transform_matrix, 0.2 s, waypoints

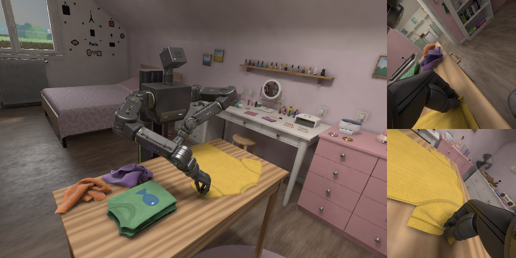R 621 -216 815, 0 0 -100, 55 83 0, 0, tips 13 31 105, 19 41 105, 7 42 106, -11 38 103, -23 40 92. L 313 -134 814, 0 0 -100, 1 100 0, 0, tips 12 -31 105, 18 -42 105, 4 -41 105, -11 -38 102, -23 -40 92. Base. Camera 1100 -755 1387, -67 64 -37, 67 74 8
right matrix: -0.834 0.552 -0.005 0.621 0.552 0.834 0.005 -0.216 0.007 0.001 -1.000 0.815; gripper: 0.000; thumb: 0.013 0.031 0.105; index: 0.019 0.041 0.105; middle: 0.007 0.042 0.106; ring: -0.011 0.038 0.103; little: -0.023 0.040 0.092
left matrix: -1.000 0.006 -0.001 0.313 0.006 1.000 0.004 -0.134 0.001 0.004 -1.000 0.814; gripper: 0.000; thumb: 0.012 -0.031 0.105; index: 0.018 -0.042 0.105; middle: 0.004 -0.041 0.105; ring: -0.011 -0.038 0.102; little: -0.023 -0.040 0.092
base: 0.000 0.000 0.000

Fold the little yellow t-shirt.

right matrix: -0.839 0.545 -0.001 0.622 0.545 0.839 -0.001 -0.206 0.000 -0.001 -1.000 0.831; thumb: 0.017 0.068 0.085; index: 0.015 0.021 0.095; middle: 0.004 0.032 0.100; ring: -0.010 0.038 0.103
left matrix: -1.000 0.006 0.002 0.313 0.006 1.000 -0.002 -0.131 -0.002 -0.002 -1.000 0.818; thumb: 0.017 -0.066 0.085; index: 0.015 -0.023 0.095; middle: 0.004 -0.031 0.100
